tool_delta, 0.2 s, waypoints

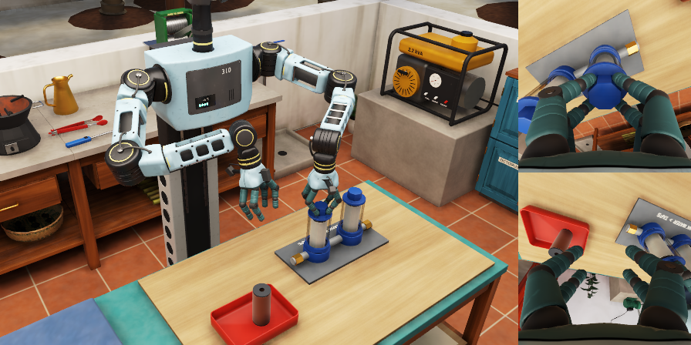R 21 813 1118, 25 95 -17, 57 0 82, 53, tips 19 -35 131, 19 34 131, -19 34 131, -19 -34 131. L 192 865 1200, 1 100 0, -98 1 -17, 19, tips 20 17 129, 19 -18 130, -19 -18 130, -19 18 130. Base. Camera 1065, 1 53 85, 100 -1 0

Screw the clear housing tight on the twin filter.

R500500500500500500500t500500499i500500500m500500500r500500500 L499500498499500616485t499467480i500548461m500547462r500452461 B500500500
